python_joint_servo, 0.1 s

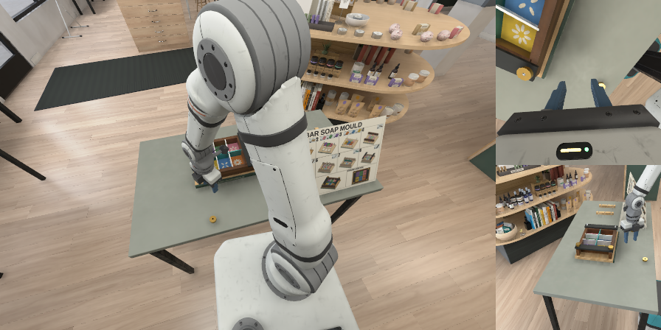R joints -34 20 131 -1 28 87, 380 213 944, 1 0 -100, -79 -61 0, 44. Torso joints 540. Base. Camera -4 137 1563, 59 -11 -80, -18 -98 0
arm.servo_j([-0.592, 0.348, 2.292, -0.013, 0.497, 1.518])
arm.gripper.move(0.044)
torso.move(0.540)
base.move(0.000, 0.000, 0.000)

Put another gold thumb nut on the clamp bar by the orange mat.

arm.servo_j([-0.641, 0.304, 2.371, 0.000, 0.466, 1.206])
